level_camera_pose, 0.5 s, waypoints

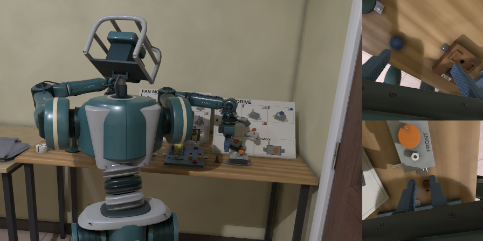R 240 497 1384, 1 100 0, -7 0 -100, 24. L -305 424 1433, 0 100 0, 96 0 29, 110. Base. Camera 1390, 1 26 97, 100 -5 0
R560624596501600500493500400024 L424606608500600500596500529110 B500500500

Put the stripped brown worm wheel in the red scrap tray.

R550629596500600500493500400024
